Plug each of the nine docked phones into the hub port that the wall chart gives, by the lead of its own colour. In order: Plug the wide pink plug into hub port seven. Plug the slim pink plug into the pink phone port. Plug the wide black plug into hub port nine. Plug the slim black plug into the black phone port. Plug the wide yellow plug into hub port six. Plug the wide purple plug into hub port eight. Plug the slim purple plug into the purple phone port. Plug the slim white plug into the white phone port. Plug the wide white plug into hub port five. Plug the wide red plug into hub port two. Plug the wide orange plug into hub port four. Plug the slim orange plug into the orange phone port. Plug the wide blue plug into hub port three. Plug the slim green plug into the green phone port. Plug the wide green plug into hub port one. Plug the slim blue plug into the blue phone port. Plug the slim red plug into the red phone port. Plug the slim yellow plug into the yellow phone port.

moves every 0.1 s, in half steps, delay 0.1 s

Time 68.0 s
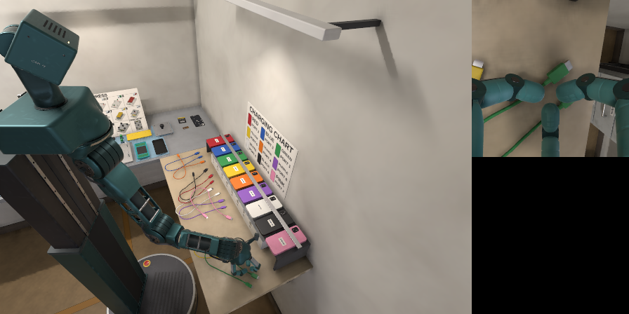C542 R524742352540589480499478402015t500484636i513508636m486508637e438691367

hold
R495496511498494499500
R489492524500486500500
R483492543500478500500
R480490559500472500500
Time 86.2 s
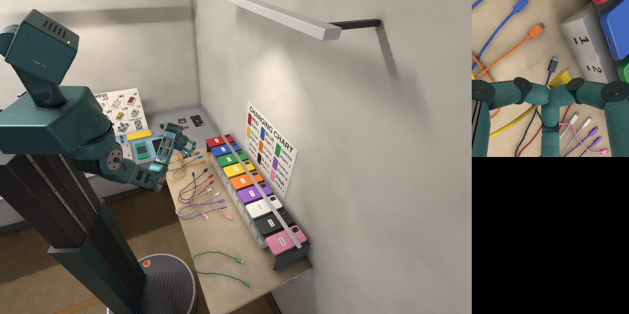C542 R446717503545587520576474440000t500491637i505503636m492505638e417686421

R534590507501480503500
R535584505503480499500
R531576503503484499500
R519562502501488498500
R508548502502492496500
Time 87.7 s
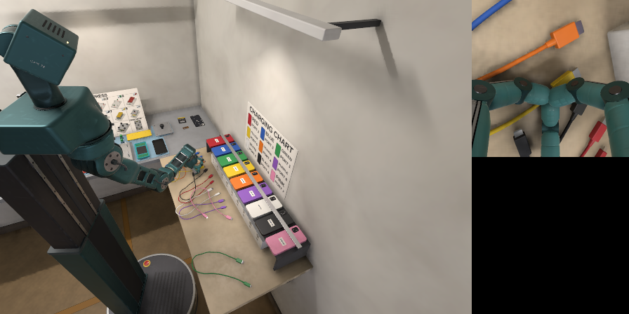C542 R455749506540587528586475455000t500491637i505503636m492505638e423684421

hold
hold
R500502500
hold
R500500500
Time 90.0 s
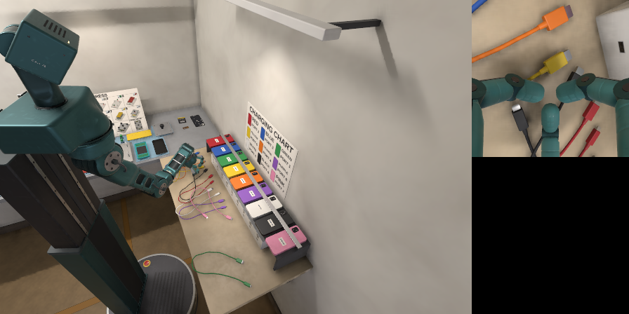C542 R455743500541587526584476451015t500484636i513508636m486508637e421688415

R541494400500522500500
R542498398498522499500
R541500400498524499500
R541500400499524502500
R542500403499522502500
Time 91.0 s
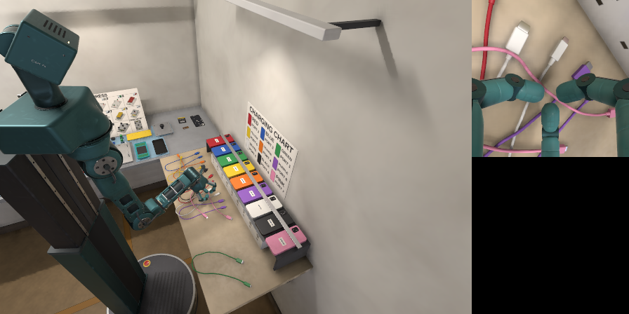C542 R477740443547588508557477421015t500484636i513508636m486508637e411698382

R542500403499522502500
R542500403499522502500
R542500403498522499500
R541500400498522499500
R541498400498524499500
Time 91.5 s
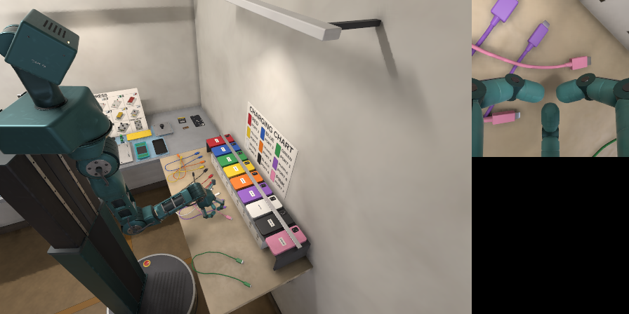C542 R487740419546589499542478412015t500484636i513508636m486508637e408698379

R544496399498524499500
R544498399497522501500
R545498402497522501500
R543498401497524501500
R541500402497522501500
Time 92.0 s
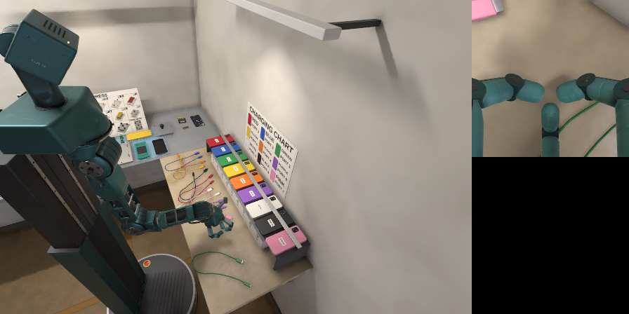C542 R499739391545589490523478405015t500484636i513508636m486508637e412698379

R537508409498520499500
R532514425500518500500
R523514445499514502500
R516510465498508499500
R508506484498504499500
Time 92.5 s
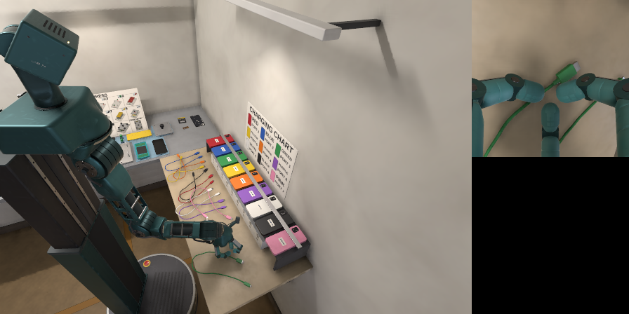C542 R507741369541589482506478403015t500484636i513508636m486508637e421697375

hold
hold
hold
R508514497
R514526493
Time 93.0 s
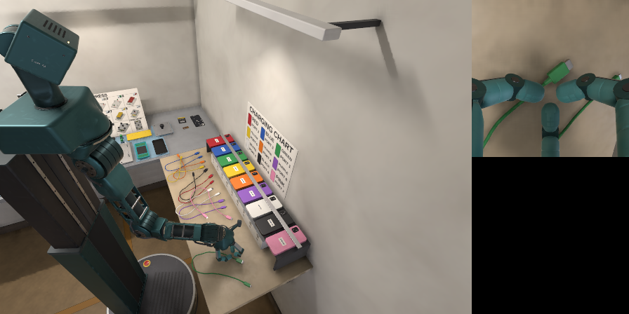C542 R508742367541589481504477403015t500484636i513508636m486508637e421696375

R515528491
R511524494
R508518497
R504514500
hold
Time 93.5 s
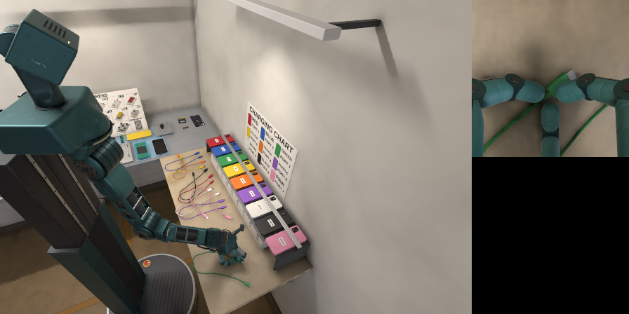C542 R511749365541589481504477403015t500484636i513508636m486508637e424696374

R500502500
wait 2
Rt500505500i496498500m504498500
R500504500
Rt500499500i499500500m501500500
R500504500t500505497i492496495m508496495
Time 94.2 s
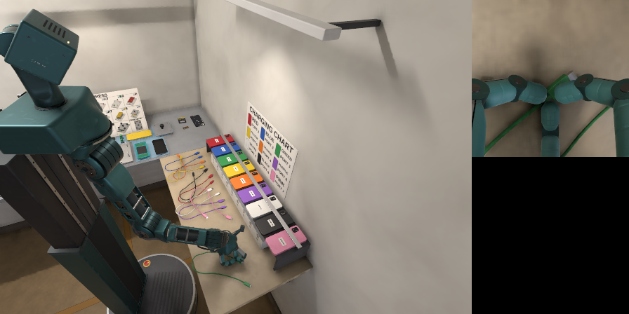C542 R512749365541589481504477403009t500488636i511506636m489506636e425696374

Rt500510493i486492489m514492489
Rt500514490i482490485m518490485
Rt500512492i487493490m515491488
Rt500510494i490494492m512493491
Rt500508495i492495494m510494493
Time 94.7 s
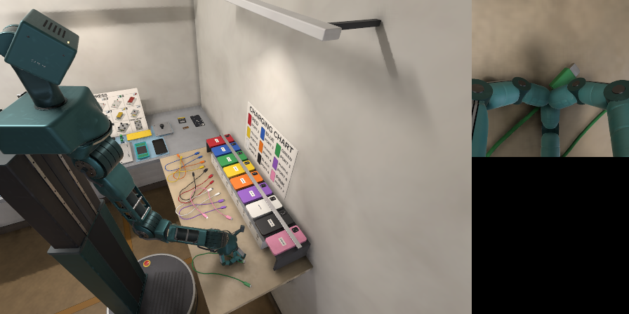C542 R512750365541589480504477403000t500491635i506503633m492504634e424696374

Rt500506496i494497496m508495495
Rt500504497i496498498m506497497
Rt500508495i492496494m510494493
R500500500t500513491i486492488m516491487
R500496500t500514489i484491486m518490484
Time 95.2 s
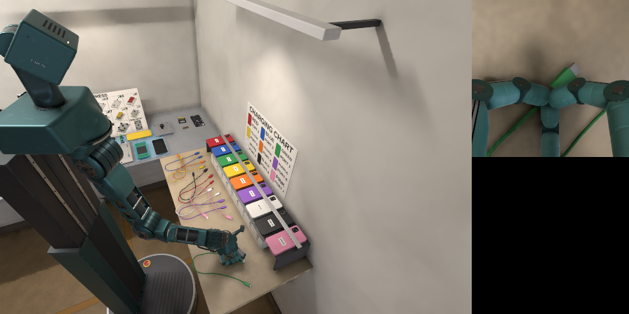C542 R512750365541589480504477403000t500491636i506503634m492504635e424696374

R502492501t500513490i485492487m517490486
R502490501t500511492i488493490m513492489
R500490500
R500492500
hold
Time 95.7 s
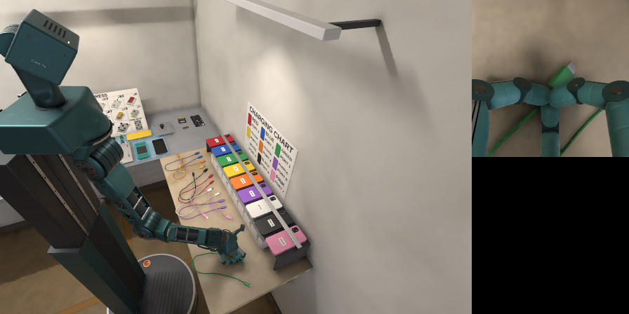C542 R512748365541589481504477403000t500491636i506503635m493504636e424696374

R500498500
hold
hold
R500504500
R500508500
R500508500
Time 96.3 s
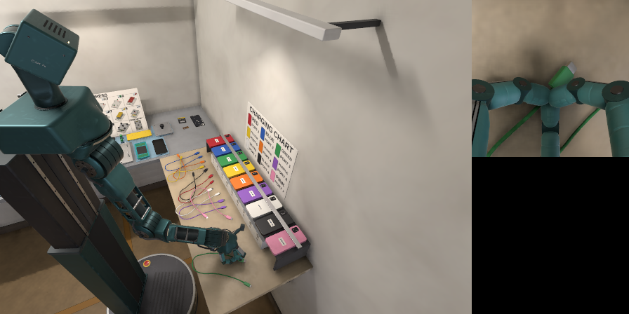C542 R512748365541589481504477403000t500491636i506503635m493504636e424696374

R500508500
R500506500
hold
hold
hold
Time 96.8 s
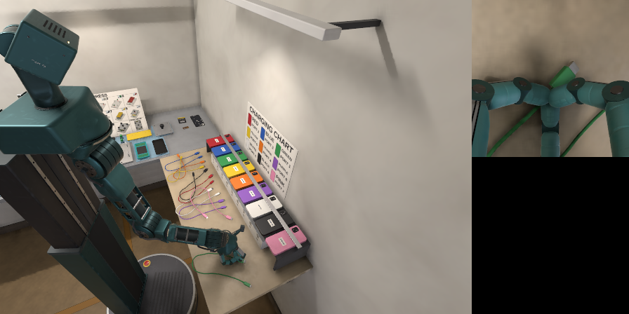C542 R512749365541589481504477403000t500491636i506503635m493504636e424696374

Rt500507494i493496493m509495492
Rt500499498i501501499m500500498
Rt500494500i507504502m494503501
Rt500493500i508505502m493504501
hold
hold
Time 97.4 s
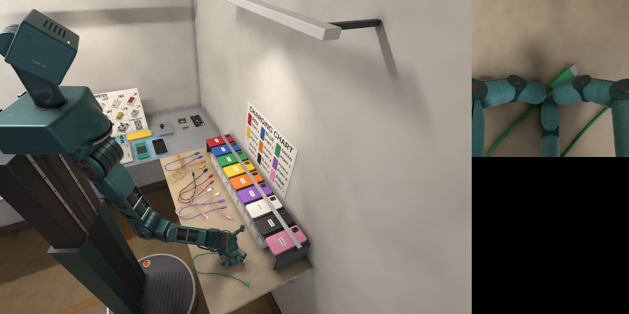C542 R512749365541589481504477403012t500485636i512507636m488507636e424696374

hold
R500498500
R495492502
R491484505
R489480506
R489478504500498500500
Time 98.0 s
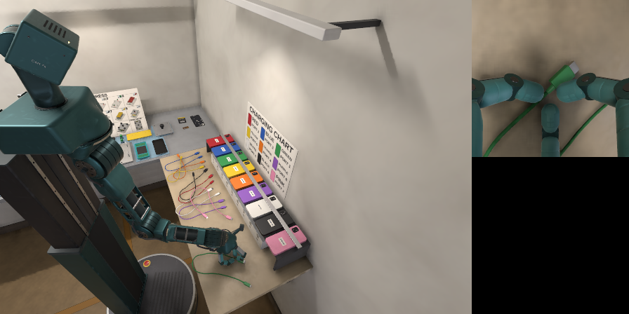C542 R511748366541589481504477403016t500484636i514508637m486508636e423696374

R495486502
hold
hold
hold
hold
R508506497500494500500
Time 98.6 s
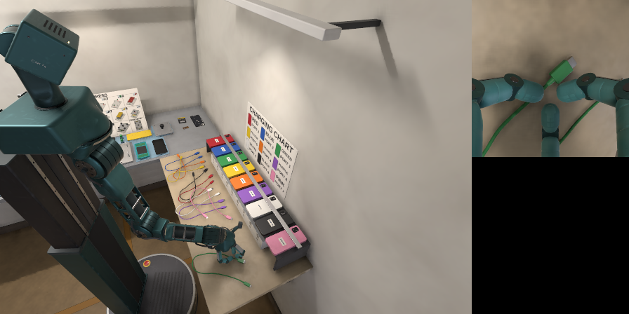C542 R509745366541589481505477403016t500484636i514508637m486508636e422696375

R516512494501488498500
R518514495501486498500
R513516495500490500500
R510516498
R505512498500498500500
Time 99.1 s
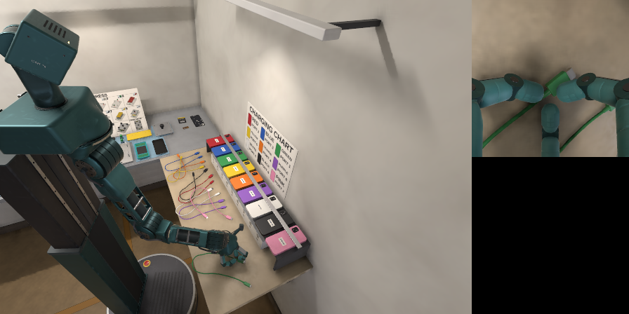C542 R513748365543589485514477404016t500484636i514508637m486508636e426695373

R502508501
hold
R500502500
Rm501500501
Rt500503501i497499500m502499501
Rt500505501i496497500m504498501
R500504500t500505500m504498500
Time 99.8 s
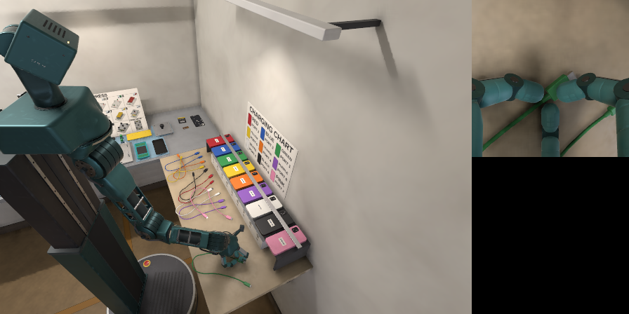C542 R513749365543589485514477404013t500485637i513507637m487508637e427695373

Rt500503498i496498497m504497497
Rt500508494i489494491m511494491
Rt500508494i489494491m511494491
Ri492495494m510494493
Ri493496495m511494492
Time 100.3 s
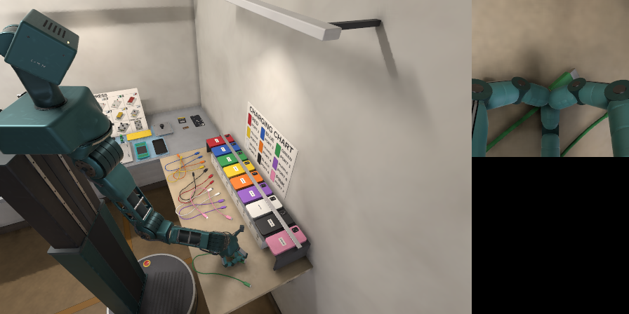C542 R513750365543589485514477404001t500490635i506503632m491505635e427695373

hold
Ri493496496m510494493
Rt500506497i494497497m509495494
R500500500t500507496i493496496m510494493
R501490498500496500500t500511492i487493490m516491487
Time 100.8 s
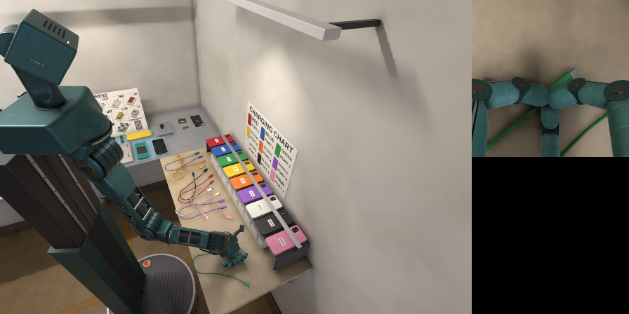C542 R513750365543589485514477404001t500490635i506503633m491505635e427695373

R503474495499494497500t500512491i487492489m517490486
R506448487498494495500t500510493i489494492m514492489
R507430481499496493500i489494491m514492488
R507412475498504490500t500511492i488493490m515491487
R509402471495510487500t500513491i486492488m517490485
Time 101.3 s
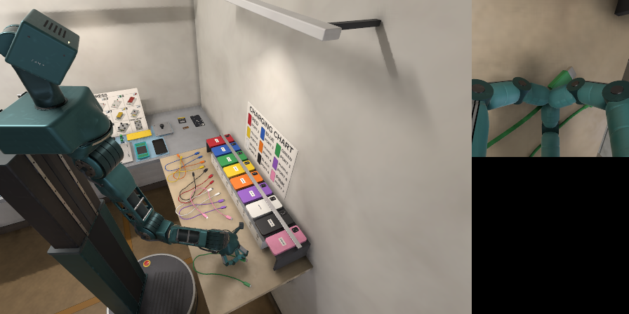C542 R514740363547587486518476405000t500491636i505503634m492505636e428695372

R510398469492516483500t500514489i484491486m519489483
R510400469492520479500t500515488i484490484m520489481
R510400469491516476500
R511402467489510475500i483490484
R511402466487506472500
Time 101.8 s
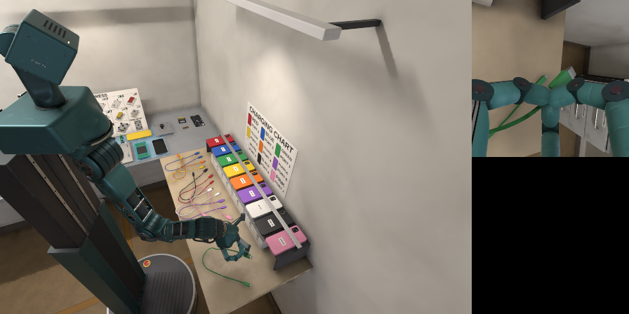C542 R517712354558577474500468405000t500491636i505503635m492505637e429694371

R510404463486502469500
R509406462486500469500t500512491i487492489m516491486
R502410457486500469500t500511492i488493490m515491487
R480426447486500469500
R458446437488500474500
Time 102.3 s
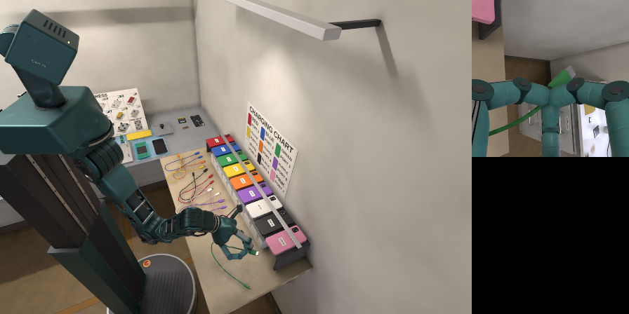C542 R519686343576554464488458410000t500491637i505503635m492505637e431693367

R438478434493502486500t500512491i487493489m516491486
R426508440499506497500t500514490i485492487m518490484
R438534454505516509500t500515488i484491484m519489481
R459554470510522518500t500516487i483490483m520488480
R491572491512518523500
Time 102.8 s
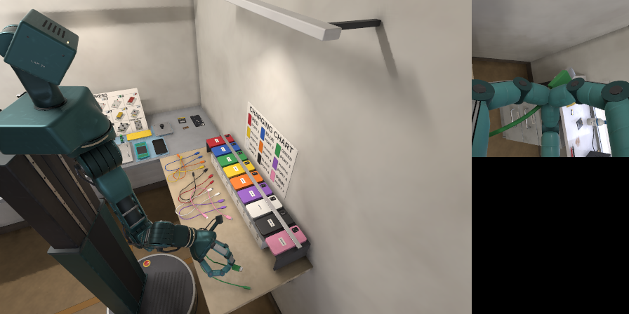C542 R504682328579546458479456413000t500491637i505503635m492505637e421696366

R516588508513506524500t500513490i486492488m517490485
R537590521512492523500t500512491m516491486
R547588528512482523500t500514489i485491486m518490483
R553582533512482523500t500515488i483490484m520489481
R552578535512488526500t500516487i483490483m521488480
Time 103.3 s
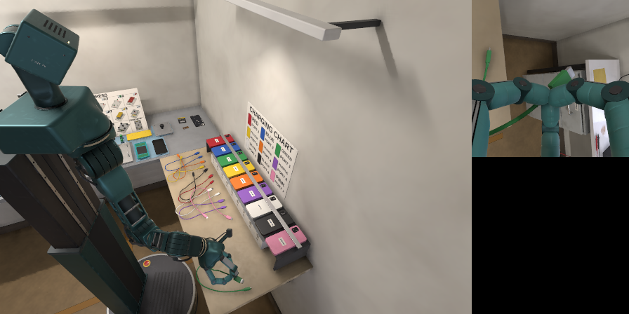C542 R508705330566565463487462409000t500491637i505503635m492505637e422696367

R551570537513490528500
R551564537515490529500
R549558533512484526500
R545554532510476522500
R546558534506472516500
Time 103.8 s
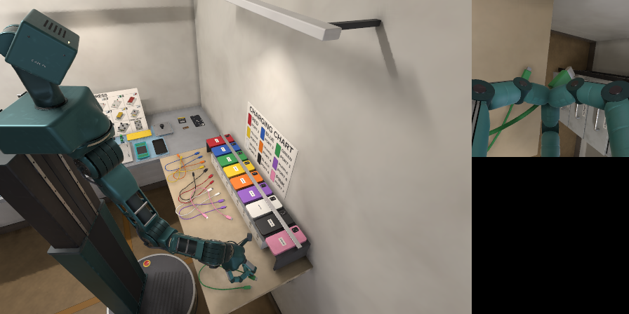C542 R522724340551583479507472404000t500491637i505503635m492505637e437690363

R550566536504470511500
R548568535502470505500
R539564529500474500500
R521554516499482497500
R506544507501488498500
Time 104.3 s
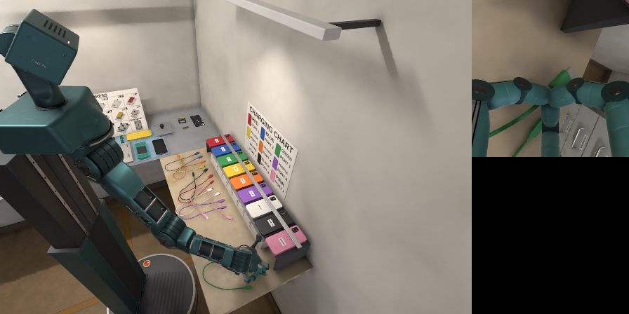C542 R535742349547588494534476409000t500491637i505503635m492505637e452682360

R497532501501494498500
R498520499t500515488i484491485m519489482
R500512500t500513490i486492487m517490484
Rt500512491i487493489m516491486
R500502500t500513490i486492488m517490485
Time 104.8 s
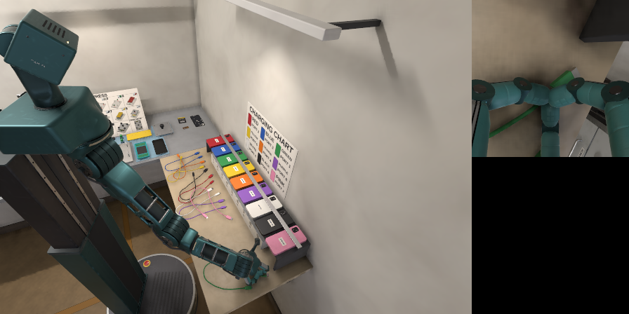C542 R535749350549587497538476411000t500491637i505503635m492505637e454680359

Rt500514489i485491486m518489483
Ri484491485m519489482
Rt500510492i489494490m514492487
Rt500500497i500500497m503498495
R500502500500498500500t500494500i507504501m495503499
Rt500493500i508505502m494504500
R500500500500500500500t500493501m493504501
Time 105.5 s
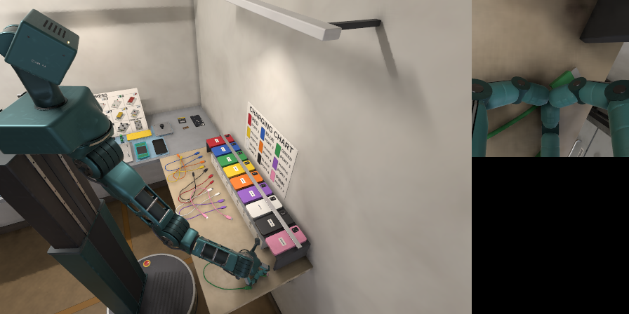C542 R535749350549587497539476411005t500488636i508505635m491505635e454680359

Ri504502501m494504501
Rm495503501
hold
R496492500
R488482501
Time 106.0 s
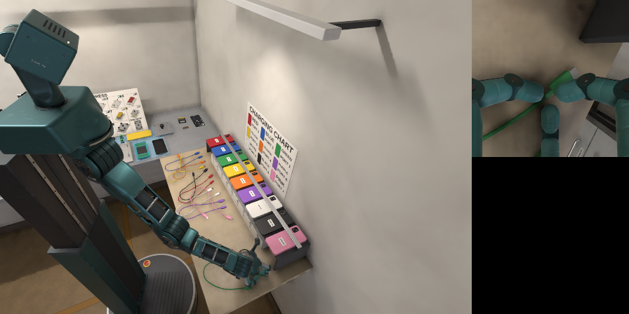C542 R535749350548587497539476411017t500483636i514508636m485509636e454680359

R483466514500504500500t500501500m501499501
R473460534500508500500m502499500
R464466558500510500500m503498500
R456478577502512501500
R455490589502514501500
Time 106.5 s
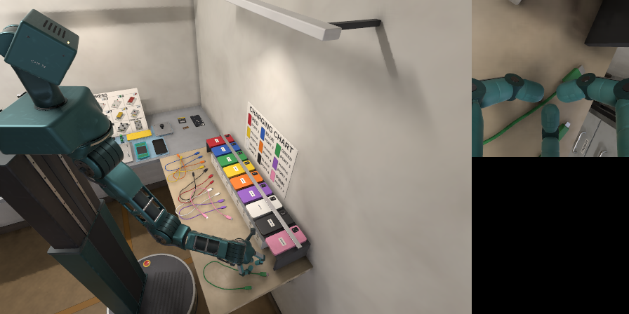C542 R528741359548588494534476409016t500484637i514508636m486508637e445687365

R457496590500516500500
R455498589500514500500
R453498588502514501500
R453498588501514503500
R454498591501514503500
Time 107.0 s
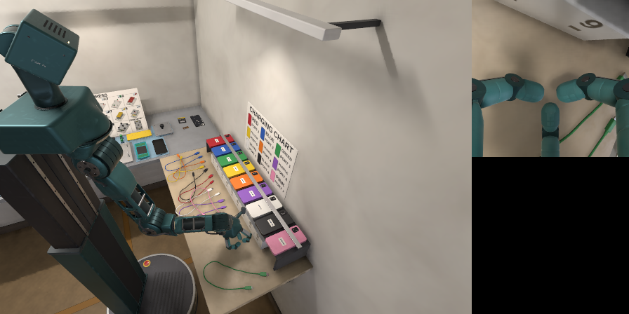C542 R516740383546588488520476405015t500484637i514508636m486508637e429695376

R456498592502514501500
R454500591502514501500
R454500591500514500500
R455502589500514500500
R460508578502512501500
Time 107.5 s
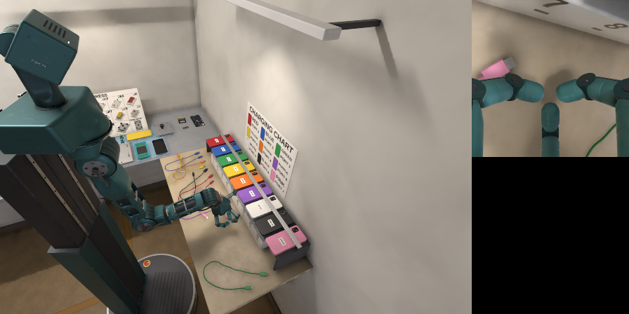C542 R504739408543588482507476403015t500484637i514508636m486508637e419697382

R468512565502510501500
R477512546502508501500
R486510531502506501500
R492506516
hold
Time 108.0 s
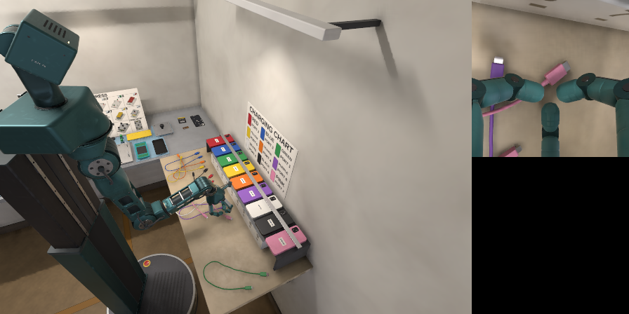C542 R497742422540589479500477403015t500484637i514508636m486508637e416697384

hold
hold
R508514493
R515526487500502500500
R514528489
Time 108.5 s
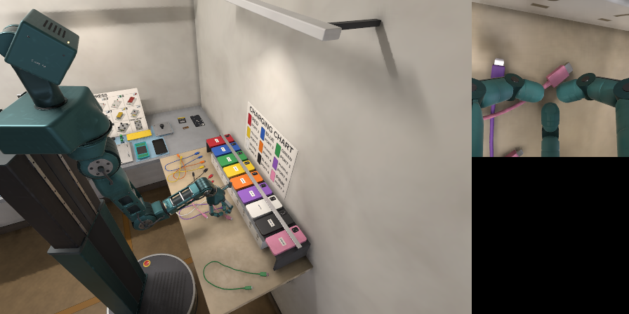C542 R498745421540589479499477403015t500484637i514508636m486508637e417697384

R510524493500502500500
R504518495
R503512497
R501508498
hold
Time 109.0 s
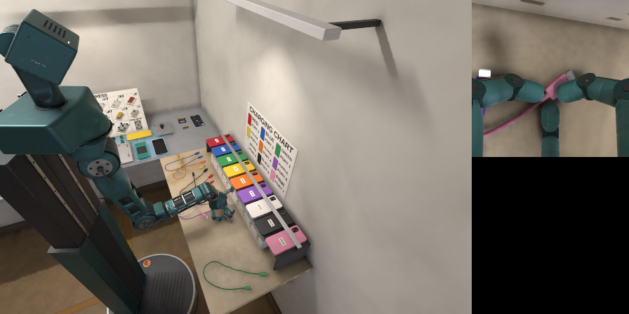C542 R499749419540589478498477403015t500484636i514508636m486508637e417697384

hold
Rt500505500i496497500m504498500
R500502500
hold
R500502500t500505497i493496495m507496495
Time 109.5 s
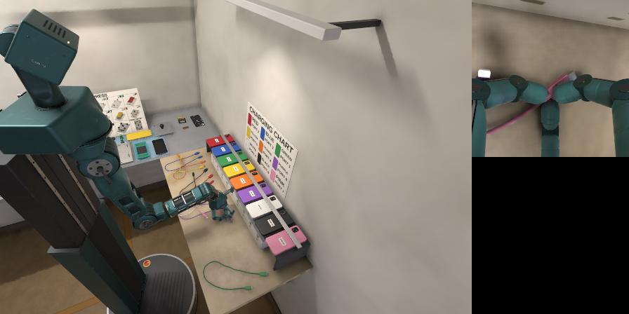C542 R499749419540589478498477403008t500488637i511506637m489506637e417697384

Rt500509493i487493490m513492489
Rt500508494i490494492m511494491
Rt500506497i495497497m509495494
R500502500t500504497i497498498m507496495
Rt500504498i498499499m506496496
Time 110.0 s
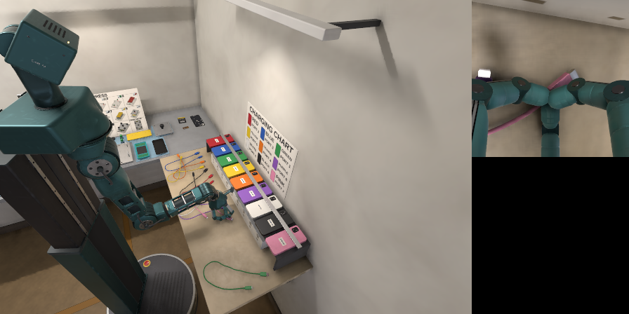C542 R499750419540589478498477403001t500490636i506503633m491505636e417697384

Rt500503498i498499499m506497496
Rt500503499i499499500m505497497
R502498501502500501500t500506496i495497497m509495494
R500494500505498504500t500511492i489493490m515491487
R499480502505496509500t500513491i486492489m517490485
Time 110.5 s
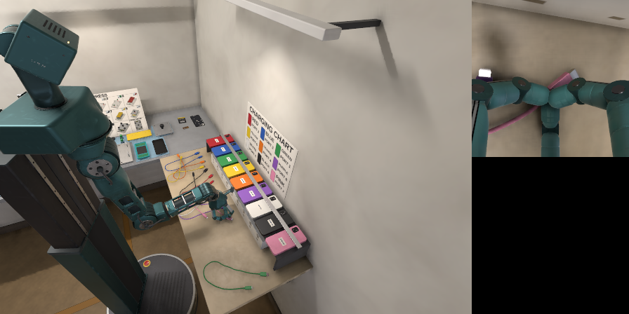C542 R499749419539590479499478402001t500490636i506503634m491505636e417697384

R497464505505494513500t500510492i489494491m515492488
R493442510506494511500t500511492i488493491m516491487
R487420518503496508500i489494491m515491487
R483406523501498503500i488493490m516491487
R481400527498500495500t500513490i486492488m518490484
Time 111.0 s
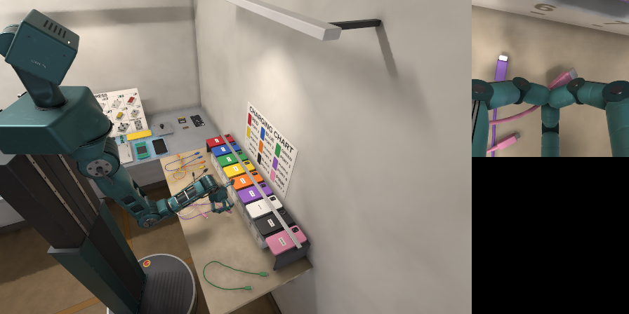C542 R497735423533593485505482402000t500490636i505503634m492505637e421696386

R481402527491500485500t500515489i484491486m519489482
R480408524487500476500t500515488i484491485m520488481
R481414522485500471500
R481418522484500468500t500516487i483490484
R482422520485500467500t500514489i485491486m519489482
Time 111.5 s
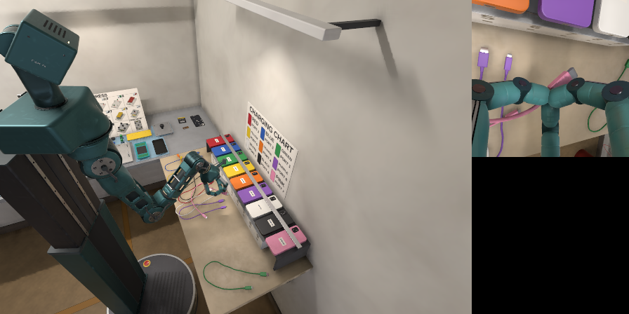C542 R492707429553581475500471404000t500491637i505503635m492505637e422695393

R481422518485500467500t500513490i487492488m517490485
R482424516484500468500t500512492i488493490m516491487
R483424514486502469500
R482428511486502467500t500512491
R481432509485500467500t500513490i487492488m517490485
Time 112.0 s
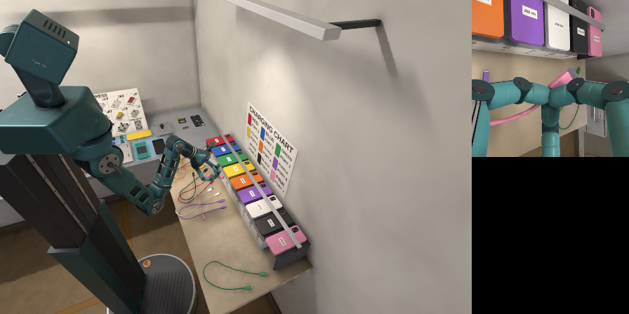C542 R488687433572561466490461409000t500491637i505503635m492505638e420694399

R480432506483500466500t500514489i485491486m519489483
R480430506485502467500t500512491i488493489m516491486
R480426506484504468500
R480420504483508470500
R483414503485514471500t500513490i487492488m517490485
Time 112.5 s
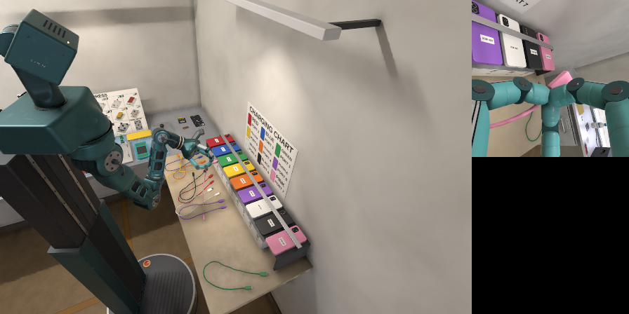C542 R483667435585531458475452416000t500491637i505503635m492505638e416693405

R484410501486520474500t500514489i485491486m519489483
R489406495487520476500t500516487i483490484m520488480
R493404486487514481500t500515488i484491485m520489482
R499404478488510483500t500513490i487492488m517490485
R504404473490506484500t500512491i487493489m516491486
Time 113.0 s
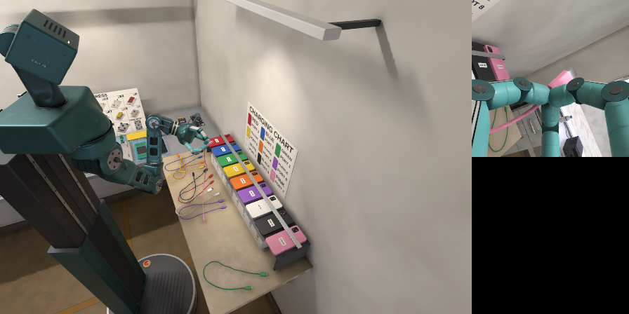C542 R480641433582506444454450427000t500491637i505503635m492505638e416687419

R510408469490508484500
R516414465491514487500
R525420461492520490500
R531426457494522493500
R538440451497522497500
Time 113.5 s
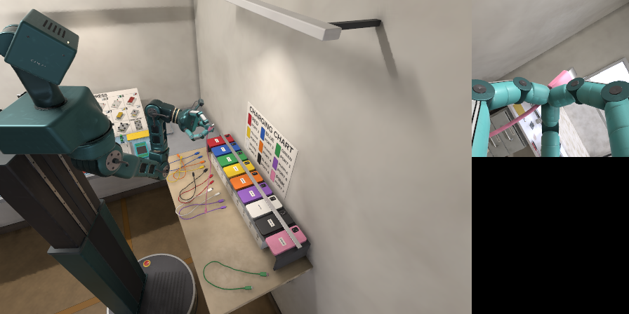C542 R483617423574492434439450438000t500491637i505503635m492505638e423677431

R544456443500520500500
R550474439500520500500
R555490437500522500500
R559500434500518500500
R559504434500510500500
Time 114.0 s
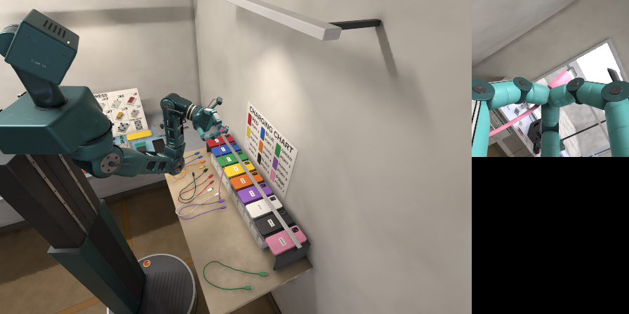C542 R496609407559492420428450452000t500491637i505503635m492505638e439669433

R555510437500504500500t500513490i487492488m517490485
R552514440t500515489i485491486m519489483
R549516446504494502500t500512491i487493489m516491486
R544520452508490506500t500513490i486492488m517490485
R536520459510488507500t500515488i485491485m519489482
